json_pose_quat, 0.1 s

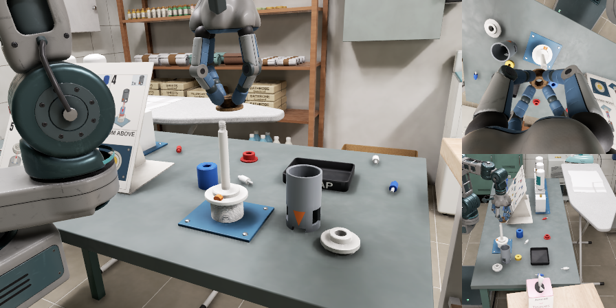R 408 -230 228, 0 0 -100, 35 93 0, 26, tips 0 -22 157, 23 0 157, 0 23 157, -23 0 156. Base. Camera -99 -521 328, 82 47 -33, 48 -87 -5
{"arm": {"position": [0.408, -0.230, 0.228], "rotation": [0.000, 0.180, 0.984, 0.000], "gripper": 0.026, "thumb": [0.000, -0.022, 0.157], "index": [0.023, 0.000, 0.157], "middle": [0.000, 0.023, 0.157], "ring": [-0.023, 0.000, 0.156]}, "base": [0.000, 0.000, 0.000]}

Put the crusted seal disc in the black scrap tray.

{"arm": {"position": [0.450, -0.247, 0.205], "rotation": [0.001, 0.185, 0.983, 0.000], "gripper": 0.011, "thumb": [0.000, -0.014, 0.154], "index": [0.010, 0.000, 0.151], "middle": [0.000, 0.009, 0.151], "ring": [-0.012, 0.000, 0.152]}}
